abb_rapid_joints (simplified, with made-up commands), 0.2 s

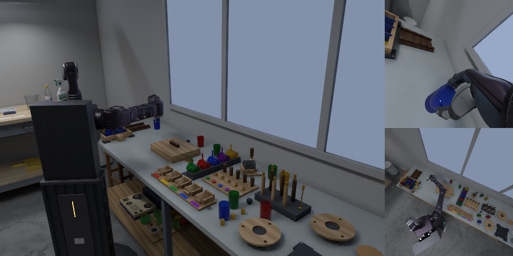R joints 87 46 -88 61 70 -57 32, 664 -332 160, 0 0 -100, 98 -19 0, 41, tips 13 12 104, 20 66 105, 5 65 105, -8 35 47, -18 35 43. Torso joints 640. Base. Camera -1300 -527 732, 95 -3 -31, -4 -100 -2
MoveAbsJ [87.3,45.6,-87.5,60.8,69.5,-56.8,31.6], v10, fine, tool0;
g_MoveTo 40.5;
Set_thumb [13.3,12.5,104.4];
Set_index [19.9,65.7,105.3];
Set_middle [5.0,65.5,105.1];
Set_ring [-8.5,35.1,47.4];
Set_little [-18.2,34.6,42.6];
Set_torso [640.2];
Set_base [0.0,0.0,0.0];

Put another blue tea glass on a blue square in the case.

MoveAbsJ [87.4,45.6,-87.5,60.7,69.5,-56.8,31.6], v300, fine, tool0;
g_MoveTo 25.8;
Set_thumb [13.8,27.6,102.2];
Set_index [19.2,57.7,104.5];
Set_middle [5.0,57.2,103.2];
Set_ring [-8.6,35.3,47.3];
Set_little [-17.9,34.7,42.4];
Set_base [22.1,36.9,0.1];
